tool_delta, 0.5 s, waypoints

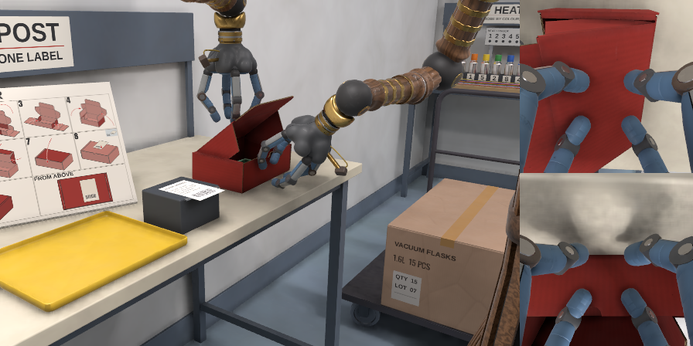R 45 372 1260, -59 71 38, -81 -50 -32, 56, tips 0 -38 179, 38 0 179, 0 38 179, -38 1 179. L -72 239 1306, 1 100 0, -97 1 -24, 57, tips 0 38 179, 37 0 179, 0 -39 179, -38 0 179. Base. Camera 1264, 0 29 96, 100 0 0

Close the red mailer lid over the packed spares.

R500501501500500500504t500501500i500500500m498504501r500499500 L519488528499501500501t500500500i503499500m501499501r499500499 B500500500
